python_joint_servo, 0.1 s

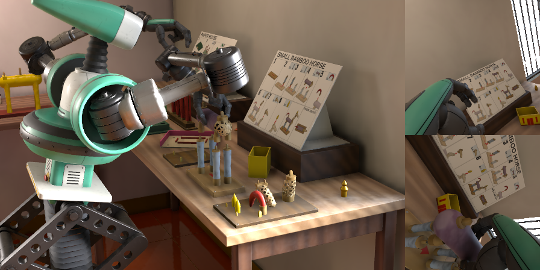R joints 122 17 -90 119 73 -115 86, 418 -24 188, 1 -45 -90, 100 -1 1, 41, tips 15 19 124, 24 75 125, 6 75 125, -10 43 56, -22 41 51. L joints 78 114 -35 124 135 -45 4, 432 288 363, 30 -47 -83, -87 22 -44, 39, tips 15 -20 124, 24 -74 125, 6 -74 125, -10 -41 66, -21 -39 60. Torso joints 165. Base. Camera -244 -1591 635, 36 89 -28, 93 -38 -3
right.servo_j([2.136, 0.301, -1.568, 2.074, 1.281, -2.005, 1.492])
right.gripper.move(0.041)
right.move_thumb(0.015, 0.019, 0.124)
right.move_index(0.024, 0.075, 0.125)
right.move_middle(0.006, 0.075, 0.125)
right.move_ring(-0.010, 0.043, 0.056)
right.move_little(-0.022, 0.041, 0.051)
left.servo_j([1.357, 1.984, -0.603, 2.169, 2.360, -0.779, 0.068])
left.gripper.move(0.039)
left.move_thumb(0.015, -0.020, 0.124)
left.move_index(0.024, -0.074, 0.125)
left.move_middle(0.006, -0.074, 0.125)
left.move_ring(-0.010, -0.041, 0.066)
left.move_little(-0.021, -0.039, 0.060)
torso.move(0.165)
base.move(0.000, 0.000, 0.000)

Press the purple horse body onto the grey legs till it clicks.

right.servo_j([2.149, 0.300, -1.587, 2.074, 1.295, -1.979, 1.505])
right.gripper.move(0.027)
right.move_thumb(0.017, 0.044, 0.118)
right.move_index(0.022, 0.061, 0.122)
right.move_middle(0.006, 0.064, 0.122)
right.move_little(-0.021, 0.041, 0.052)
left.servo_j([1.359, 1.983, -0.600, 2.167, 2.362, -0.781, 0.068])
left.move_middle(0.006, -0.073, 0.125)
left.move_ring(-0.010, -0.041, 0.065)
torso.move(0.164)
